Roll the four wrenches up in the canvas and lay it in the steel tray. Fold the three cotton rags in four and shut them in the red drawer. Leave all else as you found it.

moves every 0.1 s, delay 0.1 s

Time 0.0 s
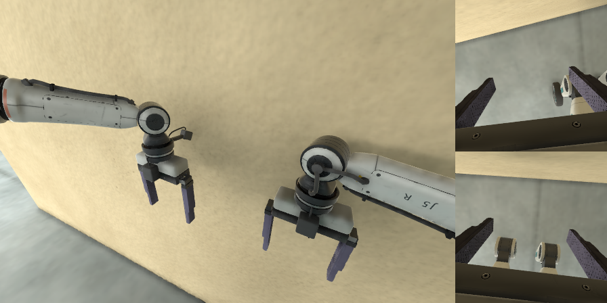C527 R540601311500600500588500452128e593539259 L461593342500600500588500452128e399507304 E529527

hold
E509499
E533495
E566491
E598486
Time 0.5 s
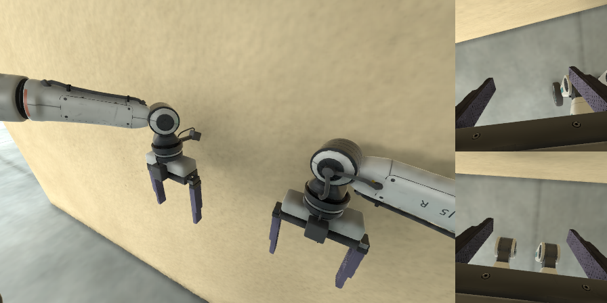C526 R549601306500600500582500442128e596540248 L475593346500600500581500442128e409507315 E535526

E621483
E631482
E625483
E603486
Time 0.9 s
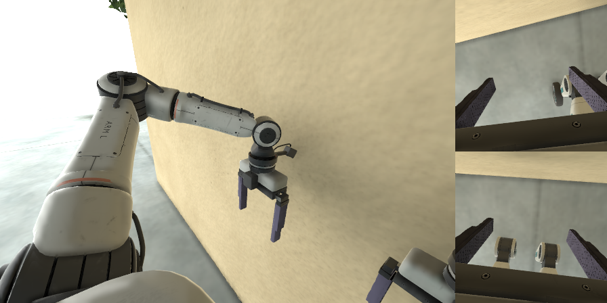C521 R582603269500600500541500409128e593541195 L538595342500600500540500408128e466509349 E566522

E570491
hold
hold
hold
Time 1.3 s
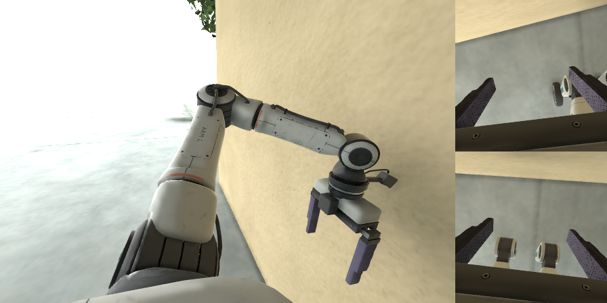C520 R590603249500600500518500402128e583542174 L565596329500600500517500402128e496510353 E580520

hold
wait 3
E494500
E481500
E461500
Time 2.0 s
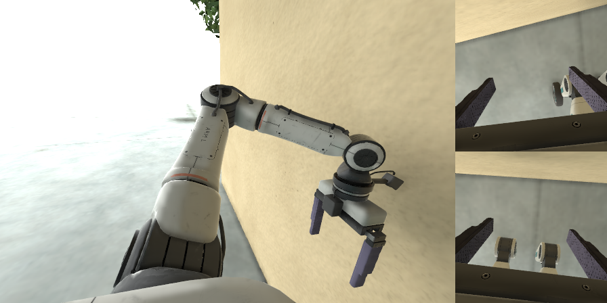C520 R590603249500600500519500402128e583542175 L564596330500600500518500402128e495510353 E579520

E438500
E414500
E392500
E372500
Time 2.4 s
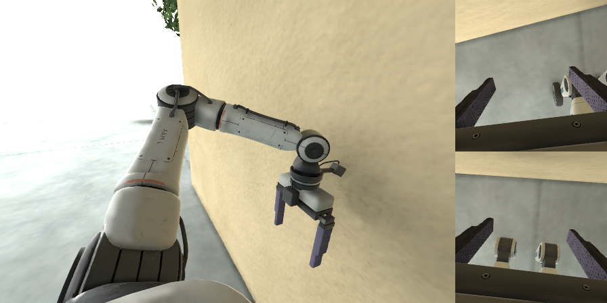C520 R580603273500600500545500411128e594542200 L533596343500600500545500411128e460510347 E563520

E355500
E340500
E329500
E322500
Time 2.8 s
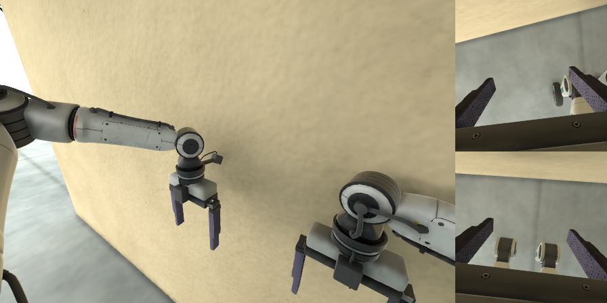C520 R537603312500600500589500455128e592542261 L457596340500600500589500455128e397510300 E527520

E318500
E319500
E323500
E331500
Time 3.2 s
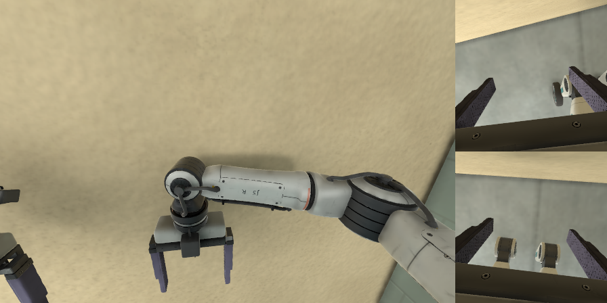C520 R466603313500600500595500532128e540542316 L390596276500600500595500532128e376510204 E481520

E342500
E357500
E374500
E395500
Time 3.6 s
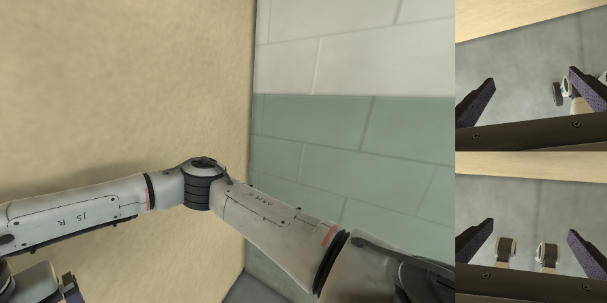C520 R419603272500600500553500585128e475542322 L384596195500600500554500584128e418510131 E442520

E417500
E442500
E467500
hold
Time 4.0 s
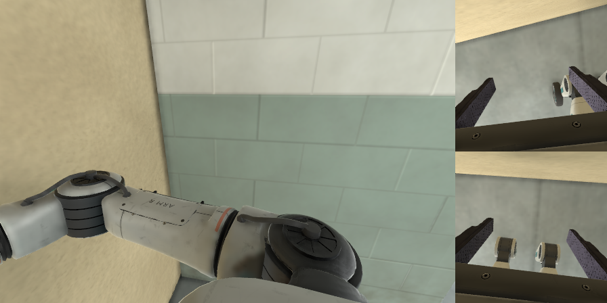C520 R409603241500600500520500598128e444542307 L402596156500600500521500598128e457510108 E422520

hold
hold
hold
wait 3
E509499
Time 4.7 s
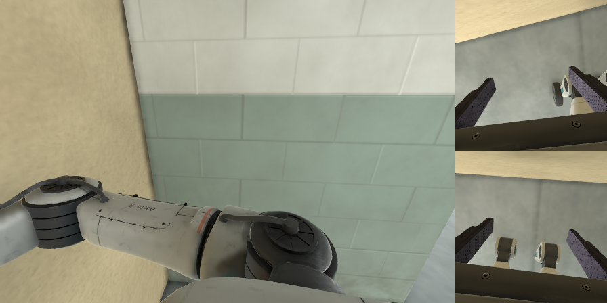C520 R408603238500600500517500598128e441542305 L404596153500600500518500598128e460510107 E420520

E526499
E548498
E572498
E595497
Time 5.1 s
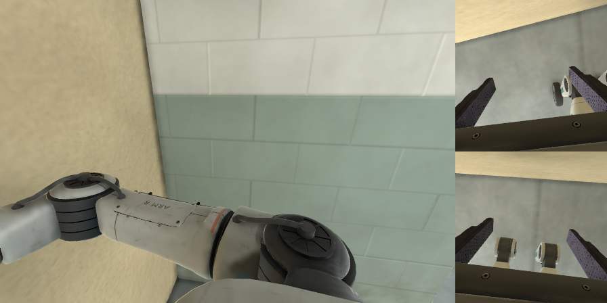C519 R411604249500600500530500595128e451542312 L396596166500600500530500595128e445510113 E427520

E616497
E635496
E652495
E665495
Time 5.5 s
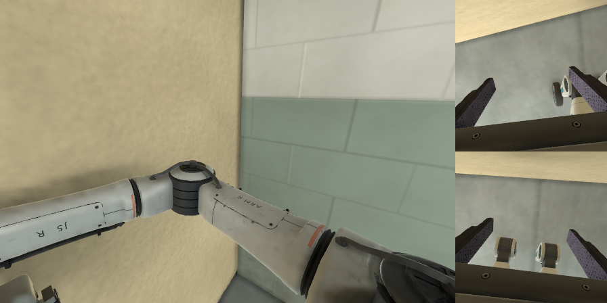C518 R433604290500600500573500569128e499543325 L379596225500600500573500568128e397510154 E457519

E674494
E680494
E682494
E680495
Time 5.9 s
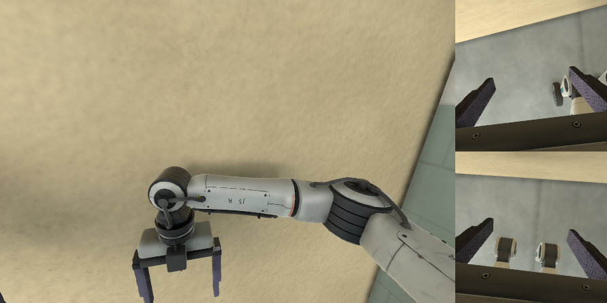C517 R495604319500600500600500500128e567543298 L411597309500600500600500499128e375511246 E500517

E674495
E665495
E652495
E637496
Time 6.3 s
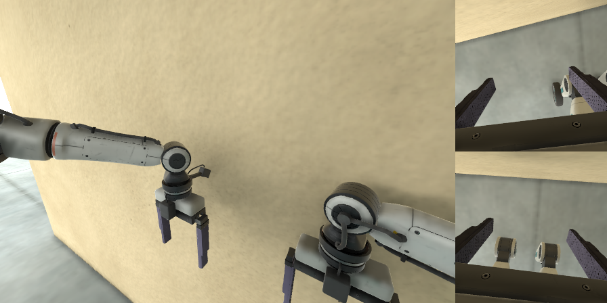C516 R560605297500600500572500431128e598544233 L492597347500600500572500431128e422511327 E544516

E618496
E596497
E573498
E548499
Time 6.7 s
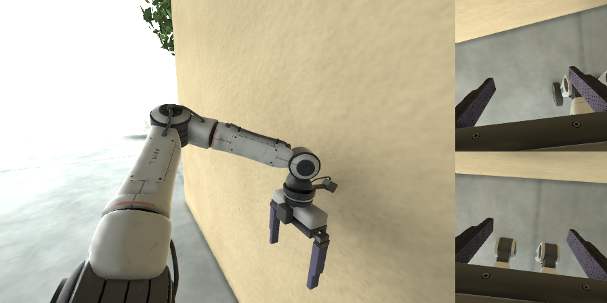C515 R585605263500600500534500406128e590544188 L547598338500600500533500406128e475511351 E570515

hold
hold
hold
hold
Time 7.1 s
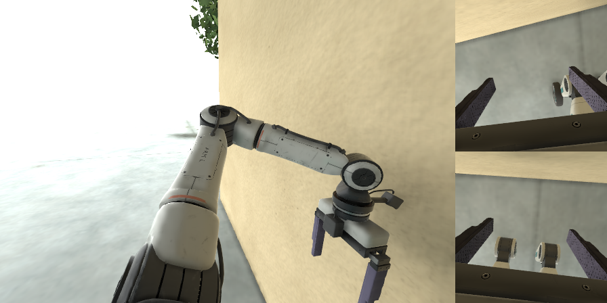C515 R590605248500600500518500402128e583544174 L565598329500600500517500402128e496512353 E580515

hold
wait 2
B500500502
B500500507
B500500514
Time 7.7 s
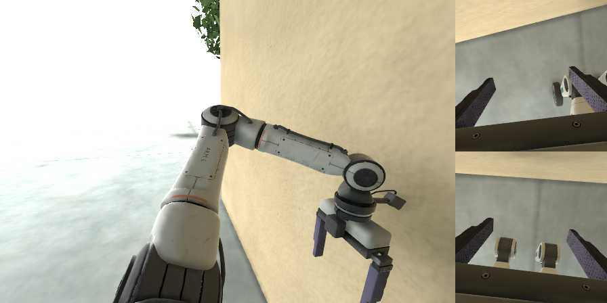C515 R590605248500600500518500402128e583544174 L565598329500600500517500401128e497512353 E580515

B500500523
B500500531
R500500501 L499500501 B500500539
B500500546
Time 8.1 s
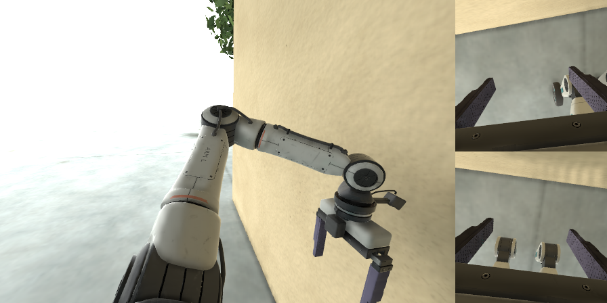C515 R590605248500600500518500402128e583544174 L565598329500600500517500401128e496512354 E580515

B500500553
B500500559
B500500565
R499500501 B500500569
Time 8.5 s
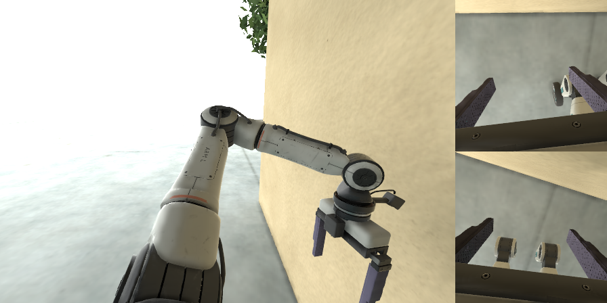C515 R590605248500600500518500402128e583544174 L565598329500600500517500401128e496512354 E580515

L499500500 B500500573
B500500577
B500500579
B500500581
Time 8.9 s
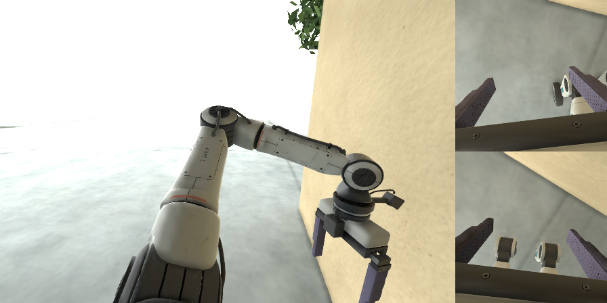C515 R590605249500600500518500402128e583544174 L564598329500600500517500401128e496512354 E580515

B500500582
B500500582
B500500580
B500500579
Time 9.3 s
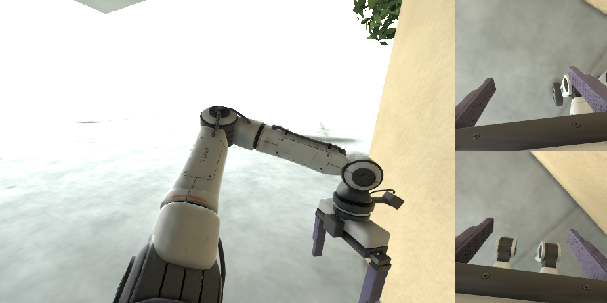C515 R590605249500600500518500402128e583544174 L564598329500600500517500401128e496512354 E580515

B500500577
B500500573
B500500569
B500500564
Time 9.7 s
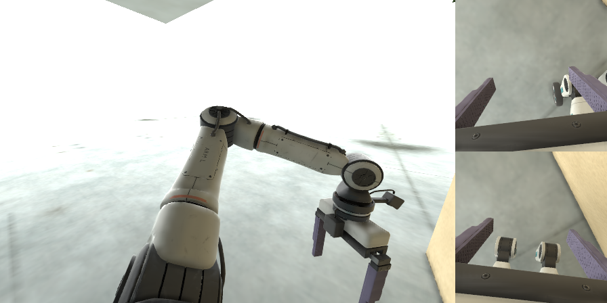C515 R590605249500600500518500402128e581544172 L564598329500600500517500401128e499512353 E580515

B500500559
B500500552
B500500546
R501500499 L501500500 B500500539
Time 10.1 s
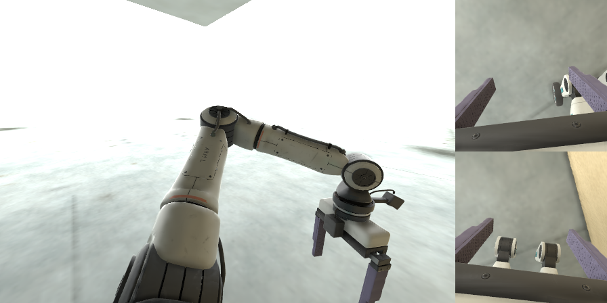C515 R590605249500600500518500402128e583544174 L564598329500600500517500401128e496512354 E580515

B500500531
B500500523
B500500515
R500500499 L501500499
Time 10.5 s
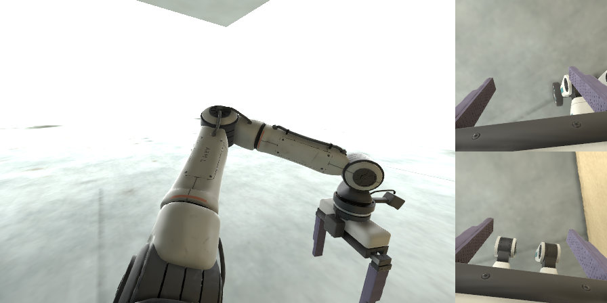C515 R590605248500600500518500402128e583544174 L565598329500600500517500401128e496512353 E580515

hold
hold
hold
hold
E494500
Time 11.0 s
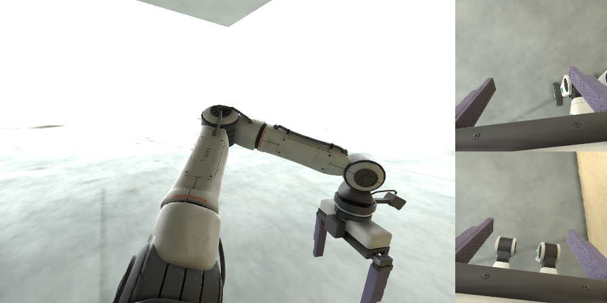C515 R590605248500600500518500402128e583544174 L565598329500600500517500401128e496512353 E580515

E474500
E442500
E412500
E394500
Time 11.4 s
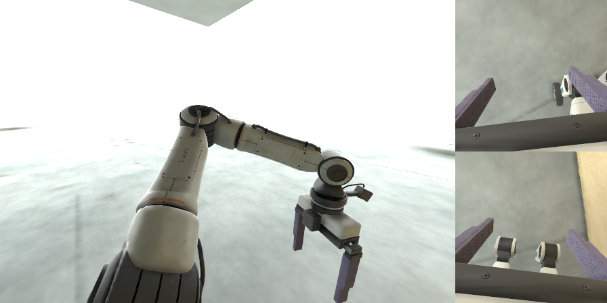C515 R584605265500600500537500407128e592544191 L544598340500600500536500407128e472512350 E569515

E396500
E417500
hold
hold
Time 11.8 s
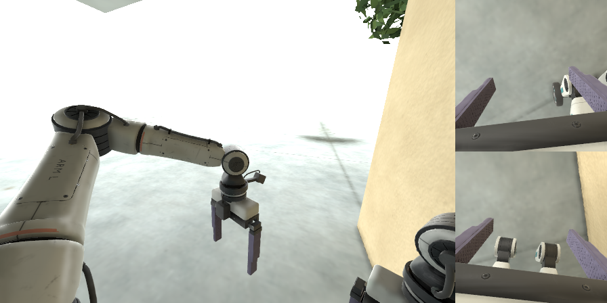C515 R564605294500600500569500427128e598544228 L498598348500600500568500427128e427512330 E547515

hold
hold
hold
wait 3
B500500503
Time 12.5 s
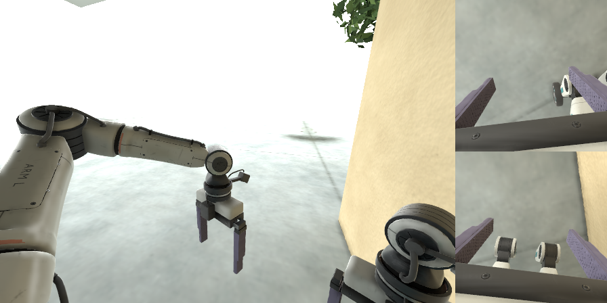C515 R562605296500600500571500429128e598544230 L495598348500600500570500429128e425512328 E545515

B500500509
B500500515
B500500521
B500500526
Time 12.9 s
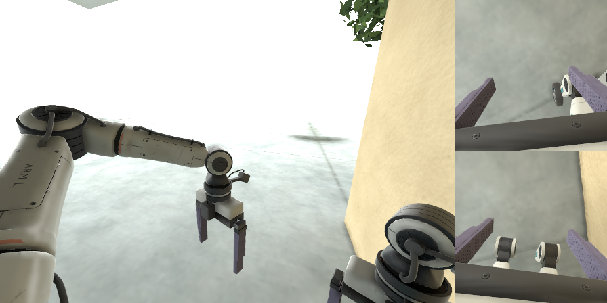C515 R562605296500600500571500429128e598544230 L495598348500600500570500429128e425512328 E545515

B500500531
L499500500 B500500536
B500500542
R499500501 B500500547
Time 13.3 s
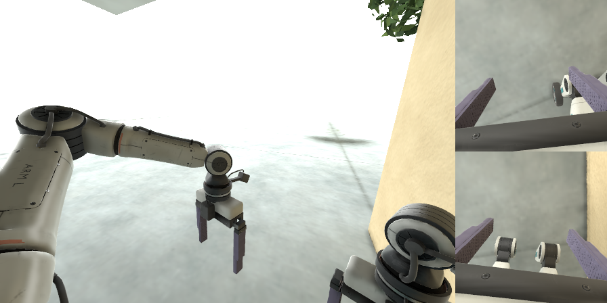C515 R562605296500600500571500429128e598544231 L495598348500600500570500429128e424512328 E545515

B500500551
B500500555
B500500560
B500500564
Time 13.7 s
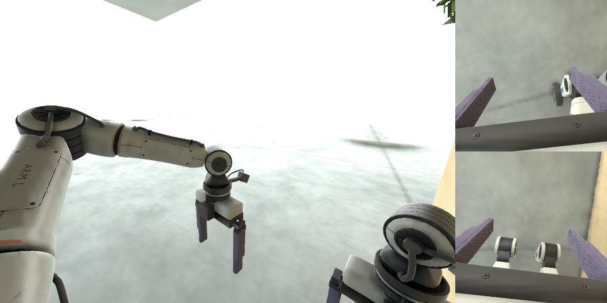C515 R562605296500600500571500429128e598544228 L495598348500600500570500429128e427512330 E545515

L499500500 B500500567
B500500570
B500500574
B500500577
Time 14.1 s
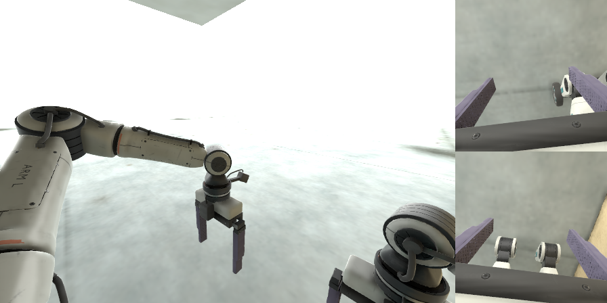C515 R562605296500600500571500429128e598544231 L494598348500600500570500429128e424512328 E545515

B500500579
B500500580
B500500582
B500500584
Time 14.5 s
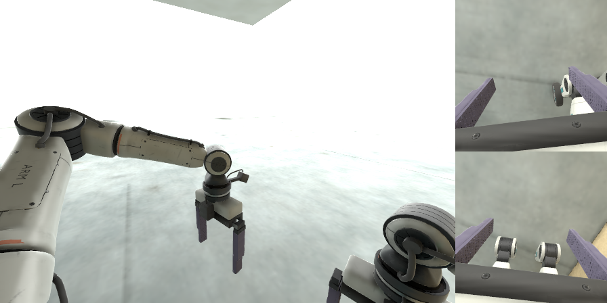C515 R562605296500600500571500429128e598544231 L494598348500600500570500429128e424512328 E545515

B500500585
B500500585
B500500585
B500500584
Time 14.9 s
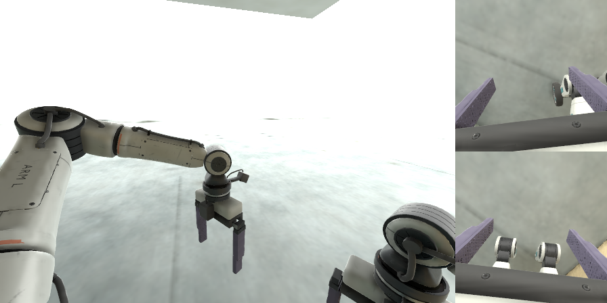C515 R562605296500600500571500429128e598544227 L494598348500600500570500429128e428512330 E545515

B500500584
B500500583
B500500582
B500500580
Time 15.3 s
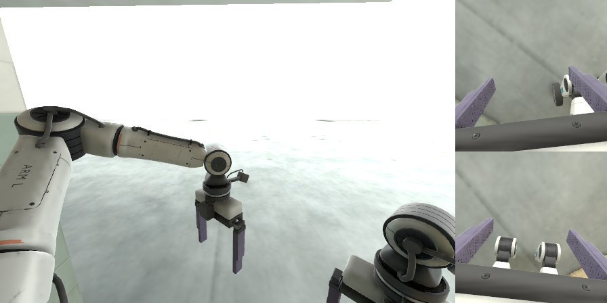C515 R562605296500600500571500429128e598544231 L494598348500600500570500429128e424512328 E545515

B500500578
B500500575
B500500573
B500500570
